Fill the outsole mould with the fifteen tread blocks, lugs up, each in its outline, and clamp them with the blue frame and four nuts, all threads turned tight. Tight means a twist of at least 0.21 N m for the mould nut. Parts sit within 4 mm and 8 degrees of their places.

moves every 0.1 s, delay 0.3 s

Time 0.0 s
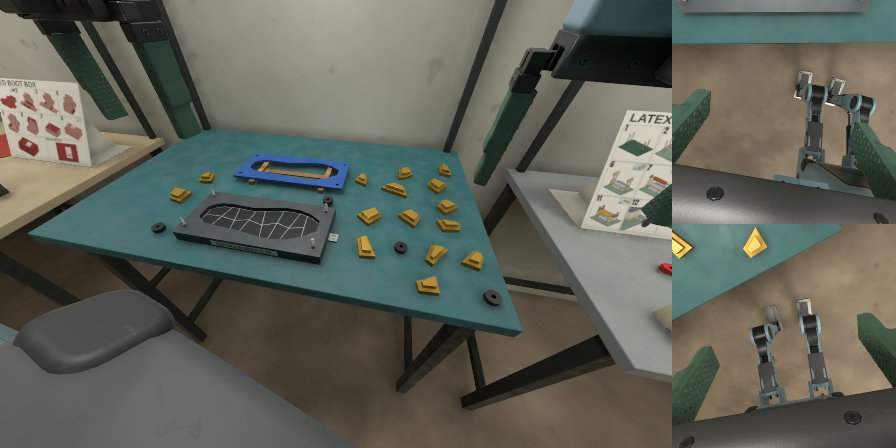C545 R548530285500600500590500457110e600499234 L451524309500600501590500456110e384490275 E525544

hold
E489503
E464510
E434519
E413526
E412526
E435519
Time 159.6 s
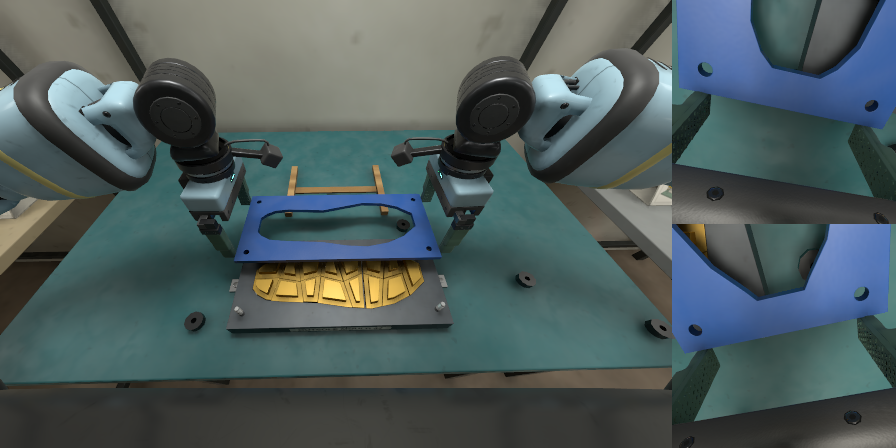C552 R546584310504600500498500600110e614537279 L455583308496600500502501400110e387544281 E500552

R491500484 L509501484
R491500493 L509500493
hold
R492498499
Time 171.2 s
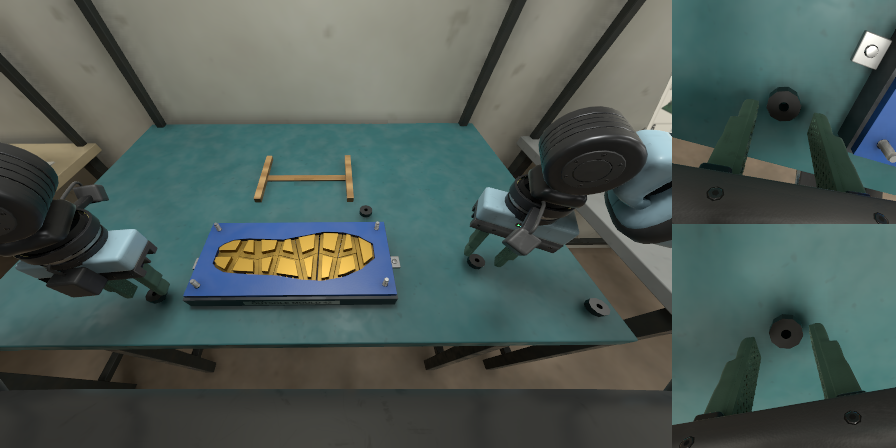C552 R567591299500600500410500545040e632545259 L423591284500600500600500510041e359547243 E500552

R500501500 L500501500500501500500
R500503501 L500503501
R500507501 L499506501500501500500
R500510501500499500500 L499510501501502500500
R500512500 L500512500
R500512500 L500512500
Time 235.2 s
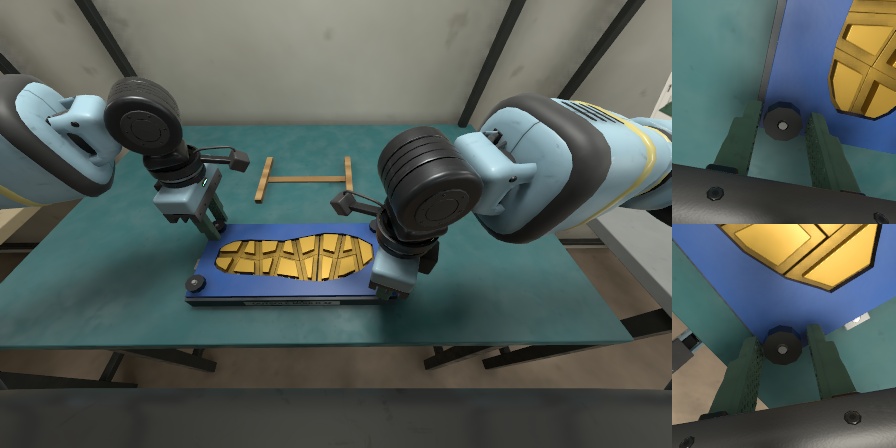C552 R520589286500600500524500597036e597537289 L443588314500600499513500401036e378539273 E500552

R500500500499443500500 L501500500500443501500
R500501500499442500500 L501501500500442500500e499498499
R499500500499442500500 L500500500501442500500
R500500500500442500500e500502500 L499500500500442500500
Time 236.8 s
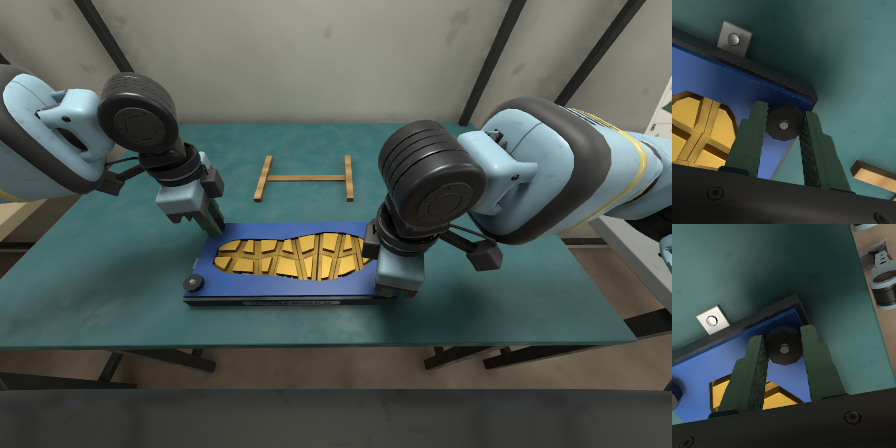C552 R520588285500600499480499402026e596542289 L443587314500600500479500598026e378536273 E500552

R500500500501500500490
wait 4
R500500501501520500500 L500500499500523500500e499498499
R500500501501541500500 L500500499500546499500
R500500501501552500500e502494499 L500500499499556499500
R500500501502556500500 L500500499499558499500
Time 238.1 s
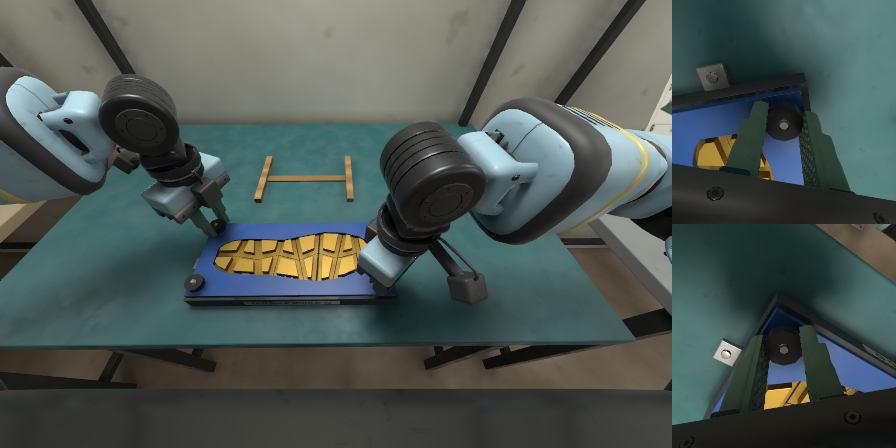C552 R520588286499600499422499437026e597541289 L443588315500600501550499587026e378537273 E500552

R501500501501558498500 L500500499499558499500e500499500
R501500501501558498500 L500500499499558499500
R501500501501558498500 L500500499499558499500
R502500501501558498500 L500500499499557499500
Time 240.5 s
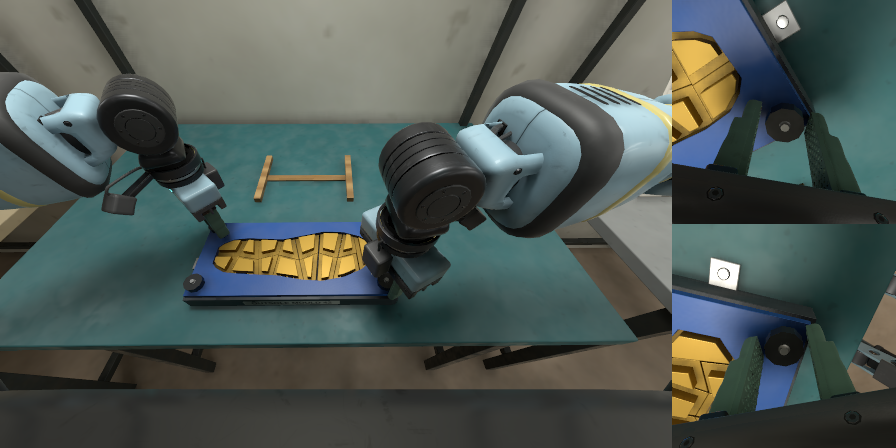C552 R520588286500600499544499410036e597530288 L443588314500600501429500571036e378540273 E500552

hold
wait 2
R500500500500477500500 L500500500500478500500
R500500500500453501500e501503500 L500500500500456501500
R500500500499444501500 L500500500500446501500
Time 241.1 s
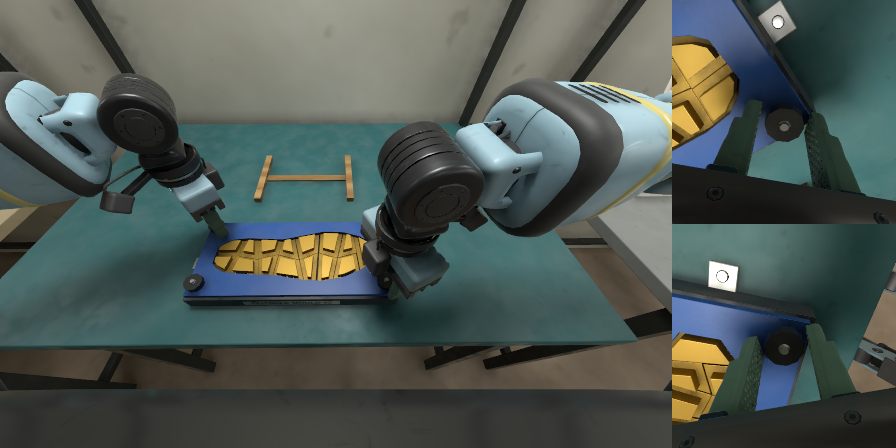C552 R520588286501600499543499410036e596530288 L443588314500600501431500572036e378540273 E500552

R501500500499443500500 L500500500500443500500e499496499
R500501500499443500500 L500500500500442500500
R500500500499442500500 L499499500500442501500
R500500500500441500500e500502500 L500500500500442501500
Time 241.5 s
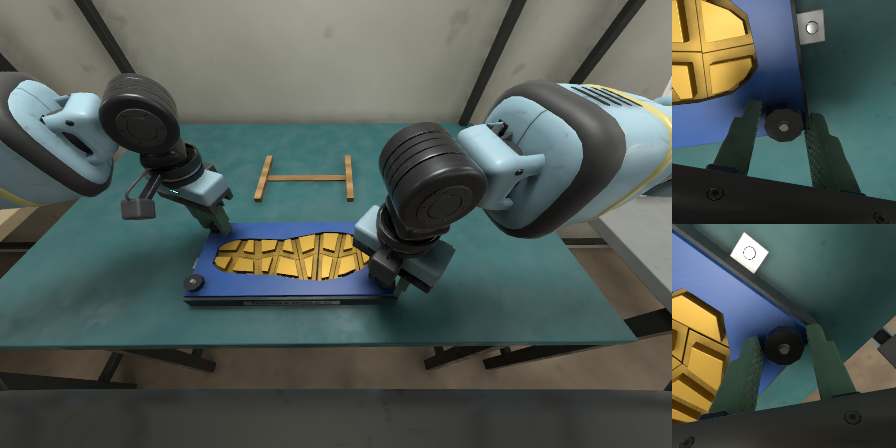C552 R520588286500600500584500445036e597531288 L443588314499600500404499528036e378540273 E500552

R500500500500441500500 L500500500500441501500
R500500500499440500500 L500500500500440500500
R500501500499440500500 L500501500500440500500e500498500
R500500500499440500500 L500500500500440501500
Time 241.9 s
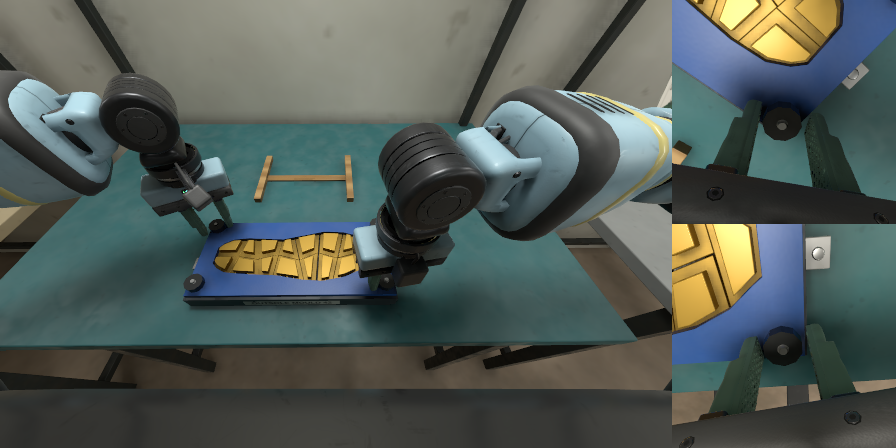C552 R520589286500600500596500527036e597534289 L443588314499600500416499446036e378540273 E500552

R500500500499441500500e501502500 L500500500500441501500
R499499500500443500500 L500499500501443500500
R500500500500443500500 L500500500500443500500
R500501500499443500500 L500501499500443500500
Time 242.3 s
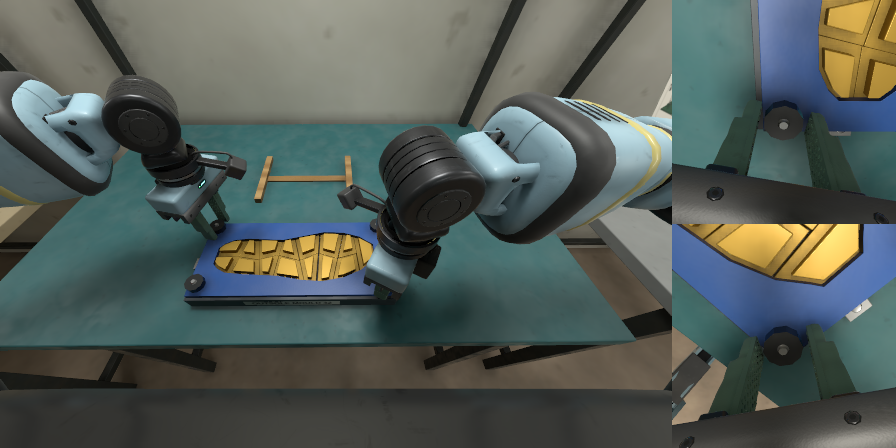C552 R520589286500600500540500592036e597537289 L443588314500600499489499401036e378539273 E500552

R500500501499443500500 L501500500500443501500e501497501
R500500500500442500500e500503501 L500500500500442501500
R500500499500442500500 L500499500500442500500e499496499
R500499500499442500500 L500499500500442500500
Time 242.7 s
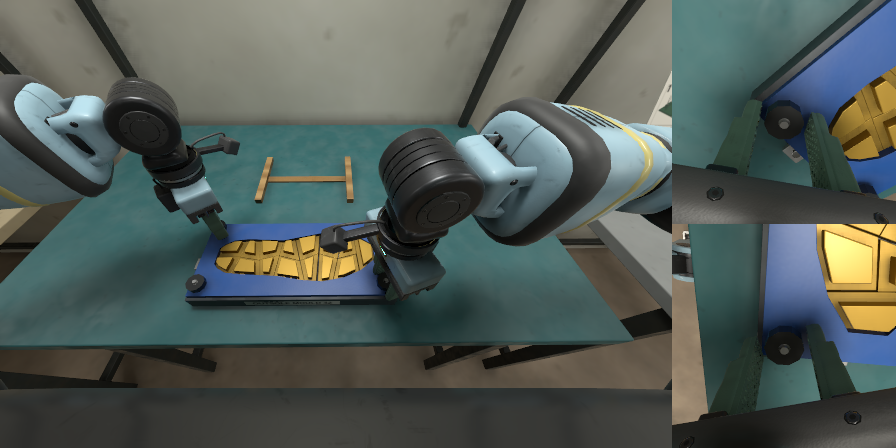C552 R520589286500600500458500591036e597539289 L443589315501600500567499426036e378540273 E500552

R500499500499442500500 L500499501500442501500
R500501500499443500500 L500502500500442501500e500499500
R500500500499444500500 L500500500501442500500
R500500500500452500500e500501500 L500500500501443500500
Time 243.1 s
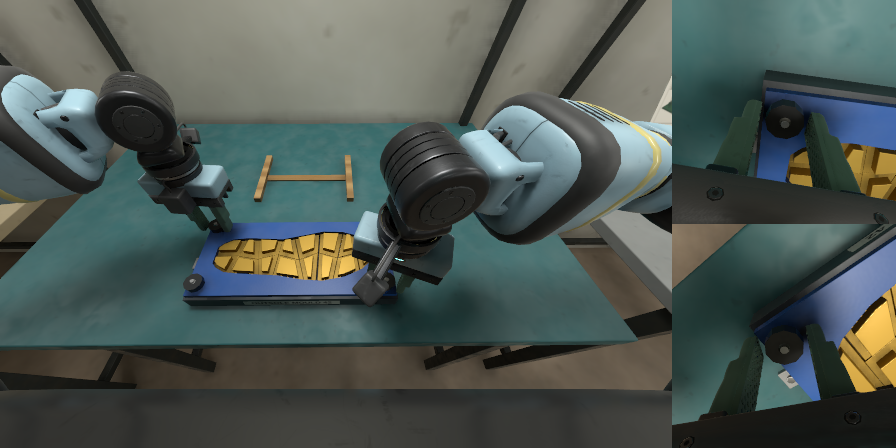C552 R520588286500600500404500527036e597539289 L443587314501600500600499502036e378537273 E500552

R500500500500472500500 L500500500500443500500
L500500500500443500500e502496501
L500500500500445500500
R500500500500500501483 L500500500500451501483
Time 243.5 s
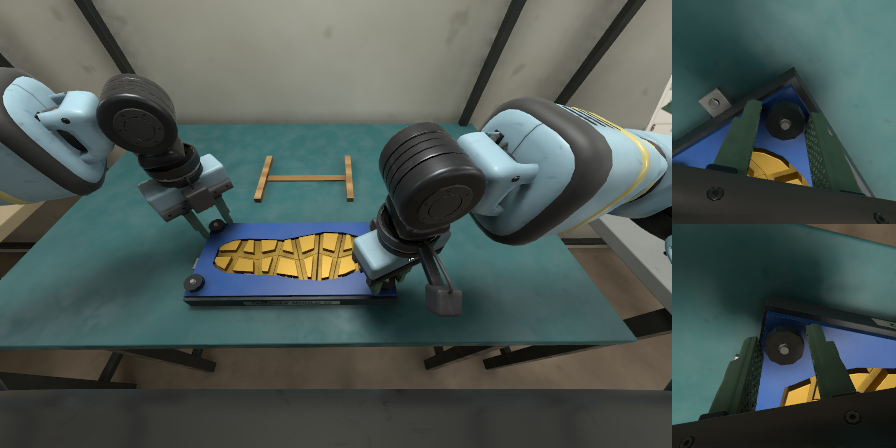C552 R520588286500600500413500450036e597541289 L443588314501600501564499577036e378537273 E500552

L500500500500471500500
L500500500500490500500
hold
L500500499500500500500
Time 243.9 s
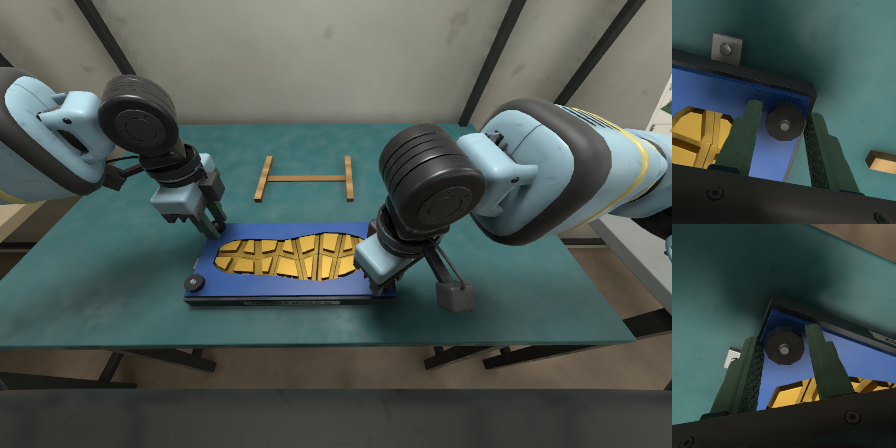C552 R520588286500600500418500443028e597541289 L443588314500600501490499599028e378536273 E500552

hold
R500500500500501500490 L500500499500500500490
hold
hold
hold
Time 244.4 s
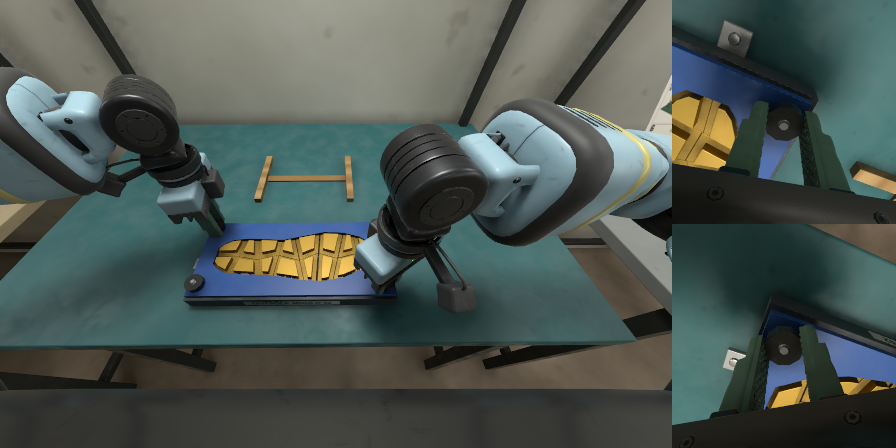C552 R520588286499600500418499443026e597541289 L443588315500600501480499598026e378537273 E500552

hold
R500500500500522500500 L500500499500519500500
R500500500500544500500 L500500499500539500500e500499500
R500500501501555499500e501494500 L500500499500551500500
R501500501501556499500 L500500499500556500500
R501500501501558499500 L500500499499559499500
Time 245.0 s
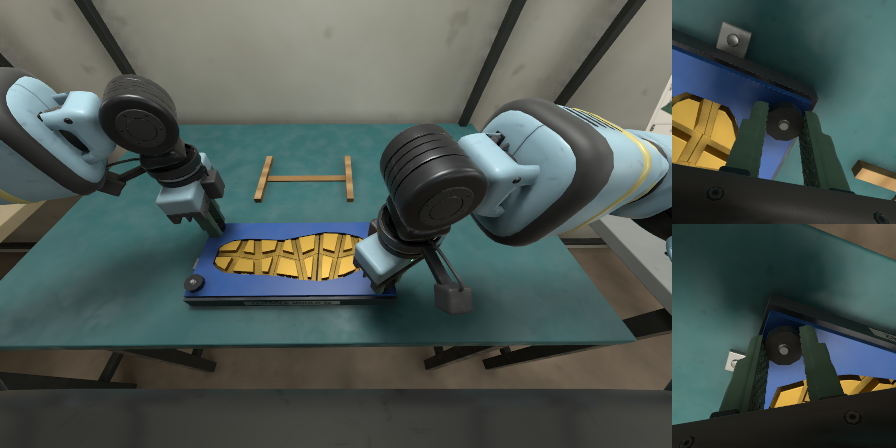C552 R520588286499600500411499454026e597541289 L443588315500600501489499599026e378537273 E500552

R501500501501558499500 L500500499499558499500
R501500501501558499500e499494501 L500500499499558499500e500503499
R501501500501558499500 L500500499499559499500
R501501500501557498500 L500500499499559499500e500500500
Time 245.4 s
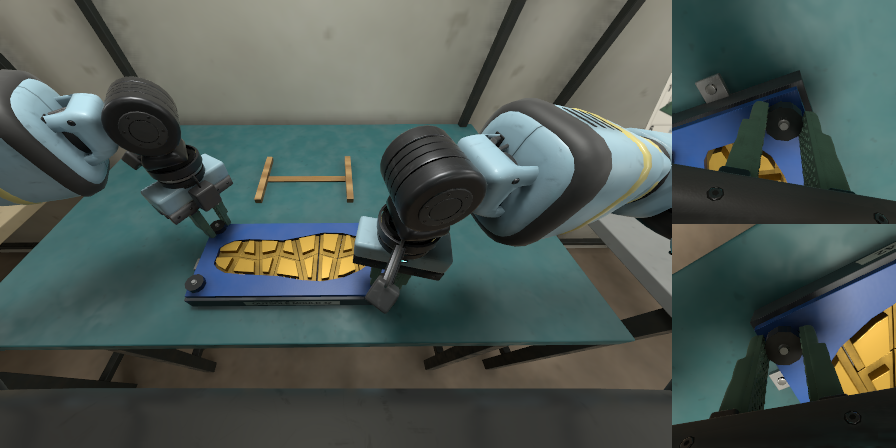C552 R520589286499600500406499534026e597540289 L443589315500600501563499578026e378537273 E500552

R501501500501557498500 L500500499499558499500
R501501500501558499500 L500500499499558499500
R501501500501557499500e500493500 L500500499499557499500
R501501500501558499500 L500500499499558499500
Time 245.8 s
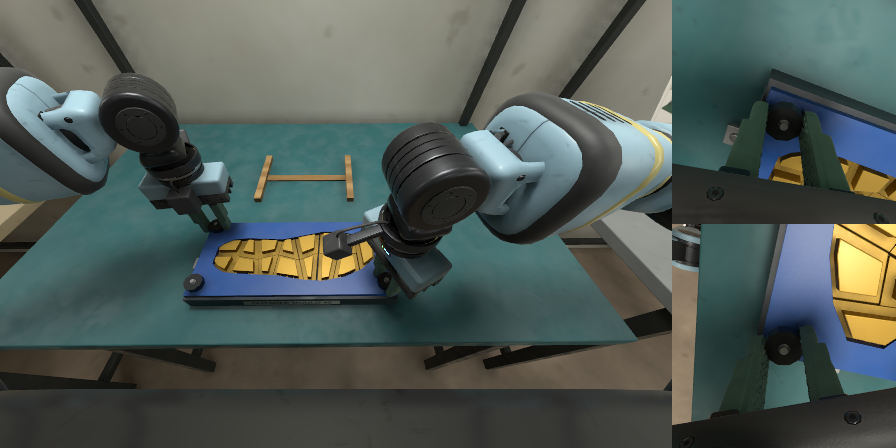C552 R520588286499600500464499593026e597538289 L443588315500600500600500504026e378538273 E500552

R501501500501560499500 L500500499499560499500e500499500
R501501500501559499500 L500500499498561499500
R501501500501556499500e499494500 L500500499498560500500
R501501500501542499500 L499500499499557500500
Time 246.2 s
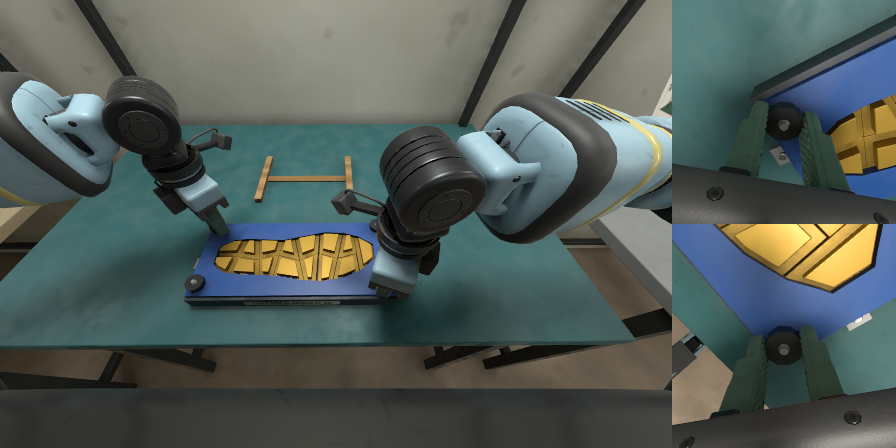C552 R520589286499600500546500589026e597536289 L443588315500600501568501427026e378539273 E500552

R501501500501521499500 L499500499499551500500
L499500499499536500500
L499500499499517500500
hold
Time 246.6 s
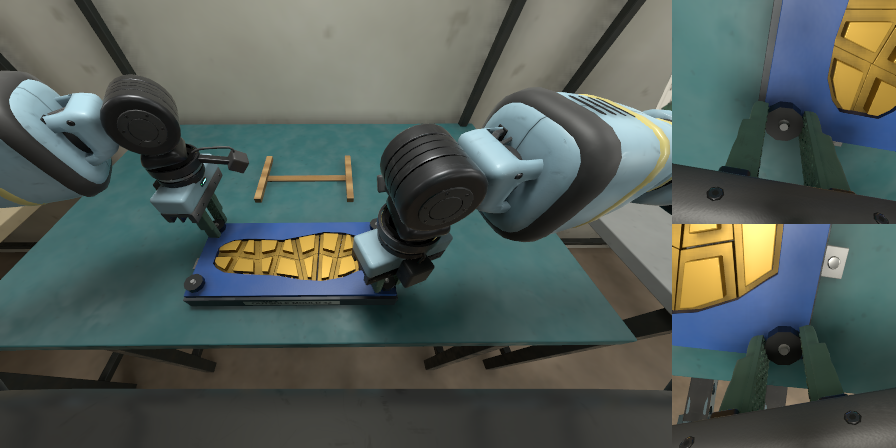C552 R520588286499600500595501531026e597534289 L443588315500600501487501401026e378539273 E500552

hold
R501501500500507499500 L499500499499508500500e500496500
R501501500500513498500 L499500499499513500500
R501501500500510498500 L499500499499510501500
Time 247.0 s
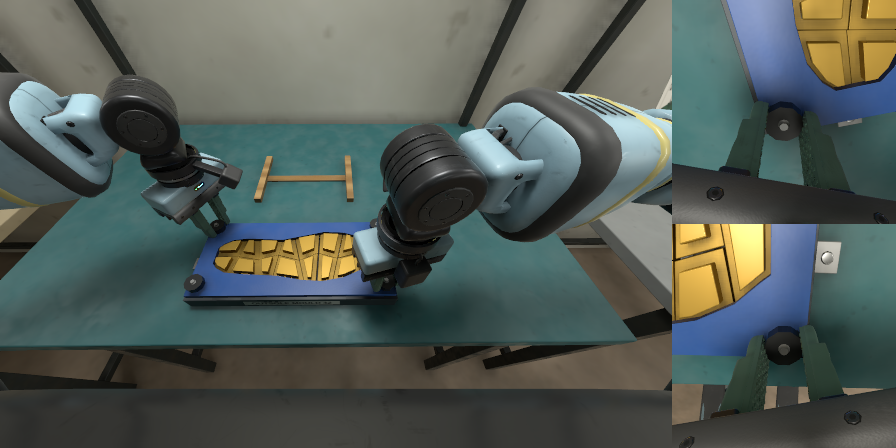C552 R520588286499600500596501526026e597534289 L443588314500600501456501410026e378540273 E500552

hold
R501501500500502499500
hold
R500500500500500500500
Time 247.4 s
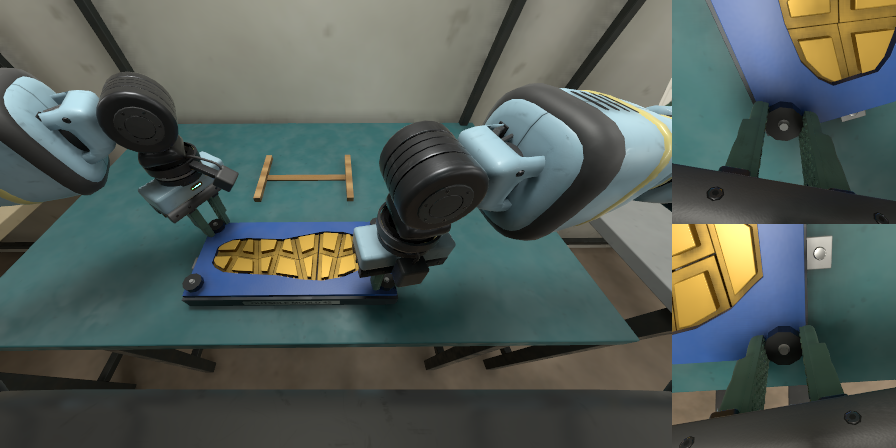C552 R520588285500600500599500516026e597534289 L443587314500600500447500415026e378538273 E500552

hold
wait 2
R500500500500500500510 L500500499499501500510
hold
hold
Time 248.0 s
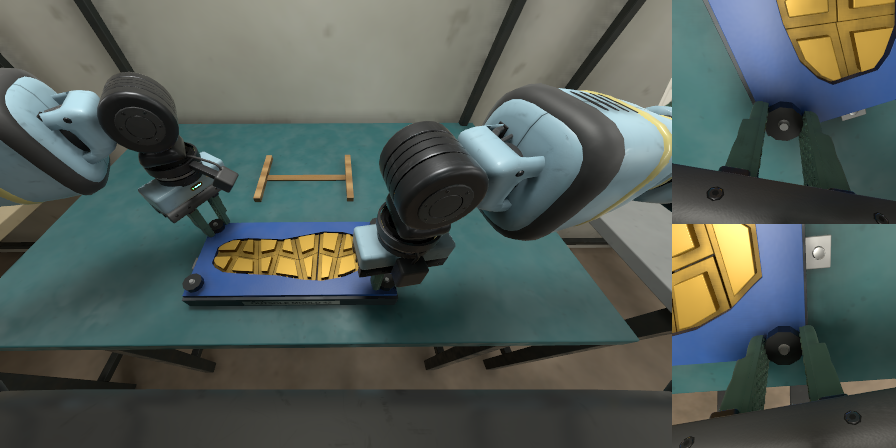C552 R520588285500600500599500515026e597534289 L443587314500600500446500416026e378538273 E500552

hold
hold
hold
hold
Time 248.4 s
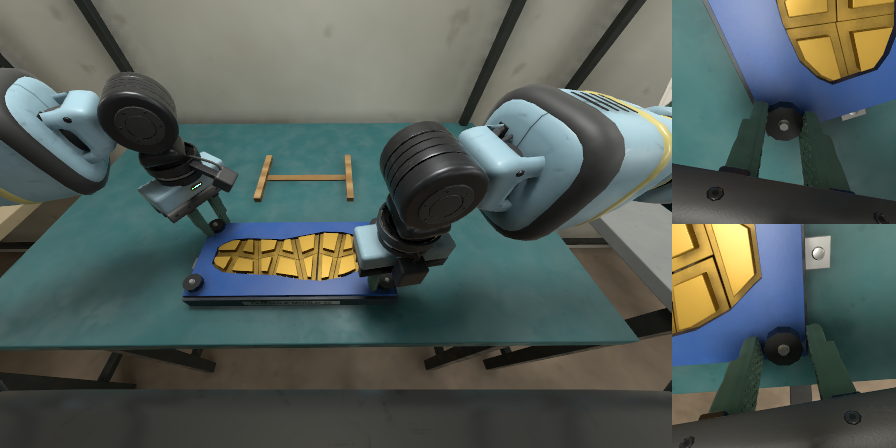C552 R520588286500600500599500515036e597534288 L443587314500600500446500416026e378538273 E500552

hold
R501494500 L499495500
R503486500500501499500 L499487499
R509472500 L496473496
R518461500 L491462490
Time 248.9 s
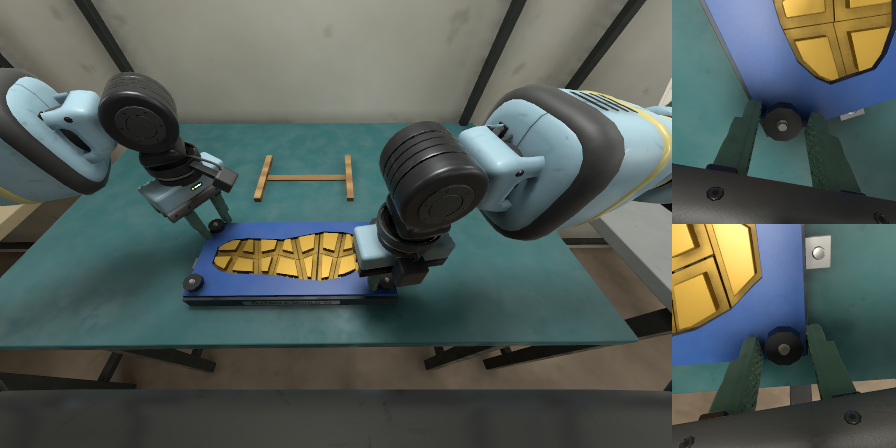C552 R520588285500600500599500515036e597534289 L443587314500600499445499417036e378538273 E500552

R533459499 L483459481
R545465499 L477464474
R553479499e547496466 L473478469e478492469
R556492499e548504461 L471491467500500501500
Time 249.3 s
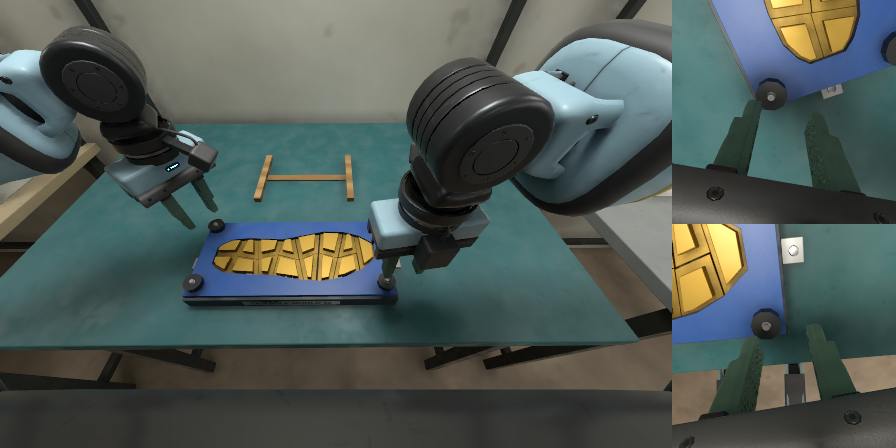C552 R526574285500600500599500514036e601528286 L440575311500600500445500417036e377535271 E500552

R556499498e545509458 L471498467
R557500499 L471499467500500500500
R556500499 L475500471
R556500499 L479501475
